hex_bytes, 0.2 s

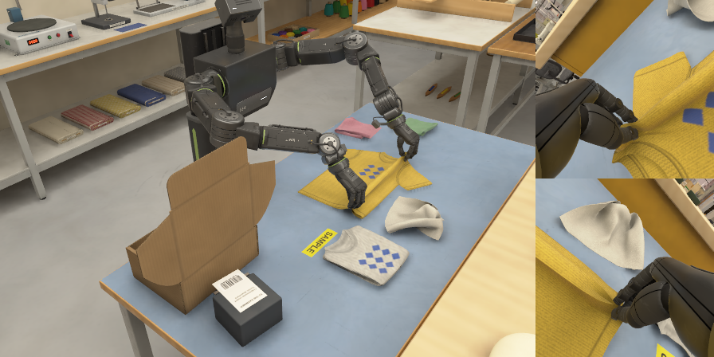R 230 844 1144, 1 100 -2, 76 -2 -64, 1, tips 12 29 105, 18 43 106, 2 44 106, -11 39 102, -23 40 92. L 443 841 1395, 2 100 -1, -77 2 64, 0, tips 13 -31 105, 21 -42 105, 2 -41 105, -10 -38 102, -23 -39 92. Base. Camera 882, -2 55 84, 100 4 0

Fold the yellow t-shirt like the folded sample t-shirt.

7FA81774F7DB804800FF28008008008008008008008008008008008008008008007F57E774E81F7F5801FFF800800800800800800800800800800800800800800800800800800
